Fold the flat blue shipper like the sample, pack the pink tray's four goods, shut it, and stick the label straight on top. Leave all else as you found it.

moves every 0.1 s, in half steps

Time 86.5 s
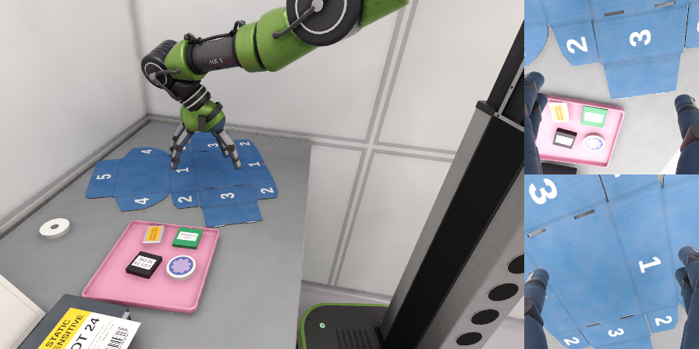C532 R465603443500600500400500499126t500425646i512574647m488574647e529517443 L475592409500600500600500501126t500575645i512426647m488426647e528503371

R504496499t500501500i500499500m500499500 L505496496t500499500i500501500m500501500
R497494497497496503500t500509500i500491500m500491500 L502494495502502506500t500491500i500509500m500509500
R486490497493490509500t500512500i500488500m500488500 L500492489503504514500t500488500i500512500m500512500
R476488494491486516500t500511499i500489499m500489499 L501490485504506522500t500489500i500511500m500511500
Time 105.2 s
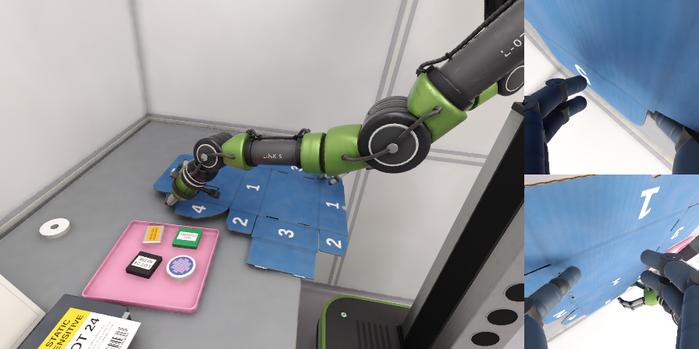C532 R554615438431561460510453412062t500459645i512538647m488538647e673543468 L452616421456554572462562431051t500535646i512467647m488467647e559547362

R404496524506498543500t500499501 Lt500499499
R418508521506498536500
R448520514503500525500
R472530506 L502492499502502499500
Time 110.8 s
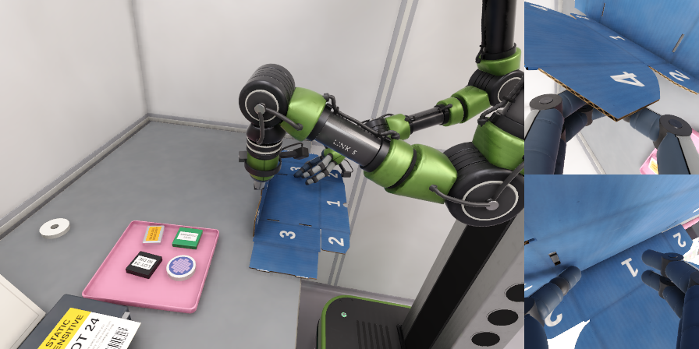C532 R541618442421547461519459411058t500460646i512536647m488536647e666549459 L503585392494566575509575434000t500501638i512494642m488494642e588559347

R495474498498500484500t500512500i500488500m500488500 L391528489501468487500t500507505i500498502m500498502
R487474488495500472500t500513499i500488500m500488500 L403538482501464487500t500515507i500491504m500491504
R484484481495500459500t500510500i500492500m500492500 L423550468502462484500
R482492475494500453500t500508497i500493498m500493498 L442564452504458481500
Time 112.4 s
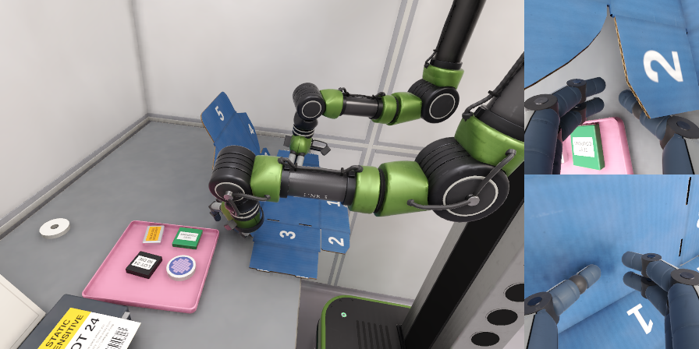C532 R531619431483588456478453415020t500481645i512519647m488519647e622560453 L489617388466569564571563468014t500516645i512485647m488485647e580557347

hold
Rt500498501
hold
Rt500496502
hold
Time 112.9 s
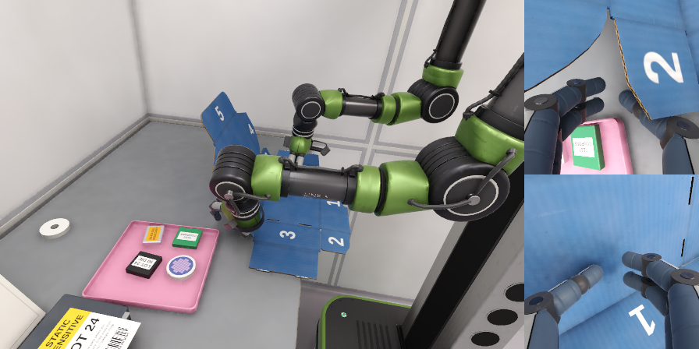C532 R531620431484588456478453415019t500483644i512519647m488519647e621560453 L489617388466569564571563468014t500516645i512485647m488485647e580557347

Rt500495502
Rt500494502
L501500502
Rt500493503
hold
Rt500492503
hold
Rt500491502
L506500498
Rt500491502 L530504488
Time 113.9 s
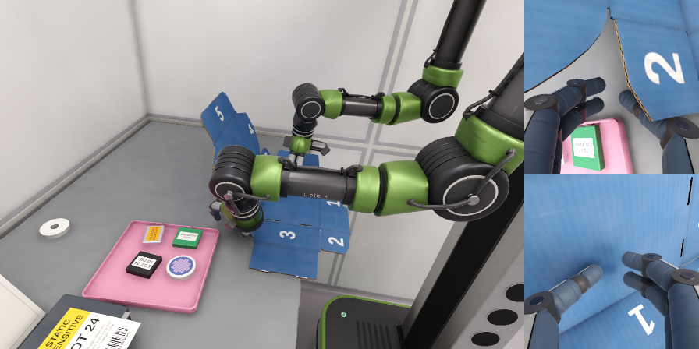C532 R531620431484588456478453415020t500482645i512519647m488519647e621560453 L489617388466569564570563468014t500516645i512485647m488485647e580557347

Rt500490503 L560506477
L581500471
L592490473498500501500
Rt500489503 L593482481495504504500
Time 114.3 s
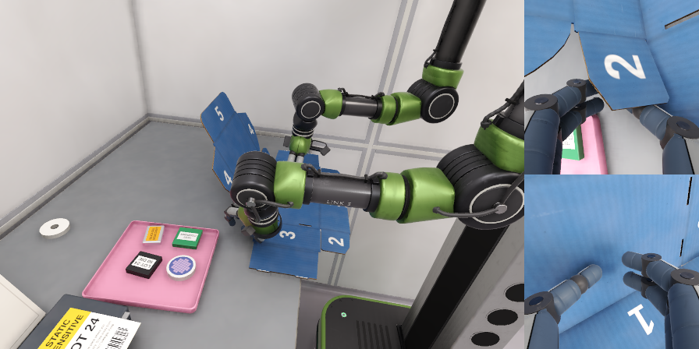C532 R530619431484588456478453415020t500481645i512519647m488519647e621560453 L499617384466569564570563468014t500516645i512485647m488485647e591559345

L593480492491510505500
L581484503485520510500
Rt500489503 L567488512477528513500
L556492521474534516500
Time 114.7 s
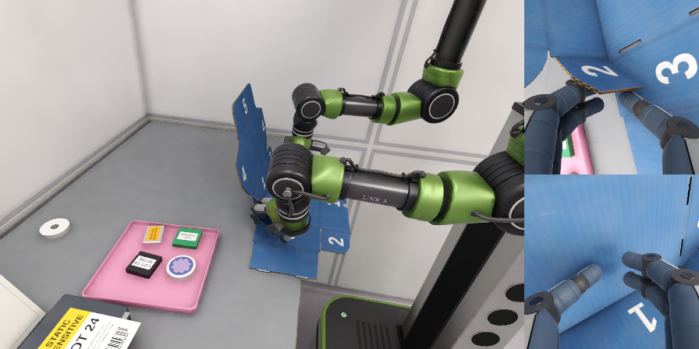C532 R530619431484588456478453415020t500481645i512519647m488519647e621560453 L513615384468572561564564458014t500516645i512484647m488485647e604560344

Rt500488503 L550492528473538519500
L544494541475538518500
L537494550475540518500i500501499
Rt500488503 L527498558474540516500
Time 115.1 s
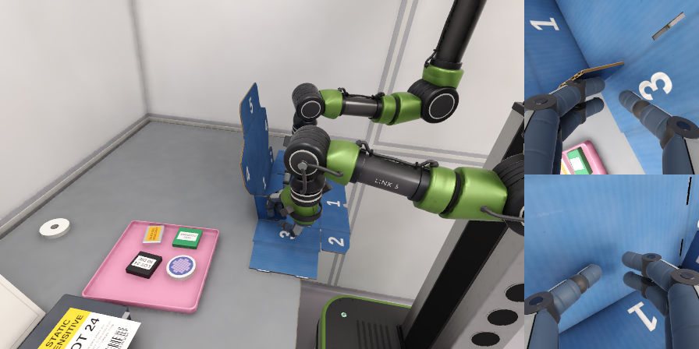C532 R530619431484588456478453415021t500481645i512519647m488519647e621560453 L520614389473578556547562436014t500516645i512485647m488485647e609560342

Rt500487503 L517500560474540516500
L506502560476540516500
L497504559478542515500
L489508554480542514500i500499501
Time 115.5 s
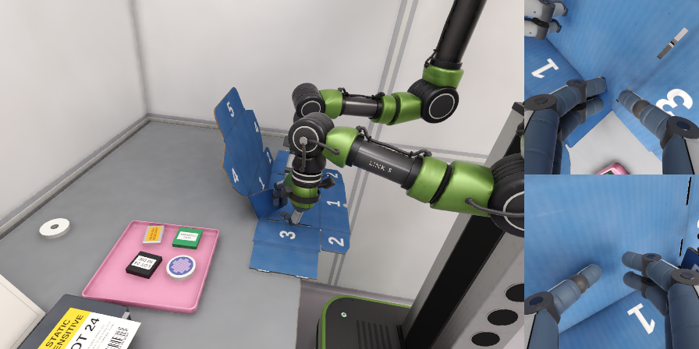C532 R530619431484588456478453415021t500481645i512519647m488519647e621560453 L522615399478584550525555420013t500516645i512486646m488485647e605560343

L483510550481544516500
Rt500487503 L474514549481544516500
Rt500486503 L469514547482542514500m500499500
L473510534487530510500
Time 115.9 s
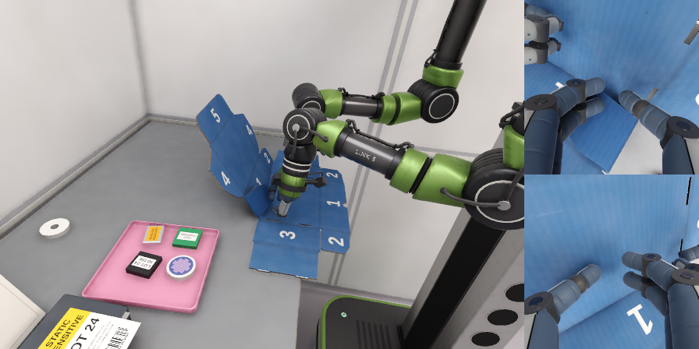C532 R530619431484588456478453415021t500481645i512519647m488519647e621560453 L518617407483587546500546411014t500516645i512485647m488486646e598560347

hold
Lm500498501
Lm500498501
hold
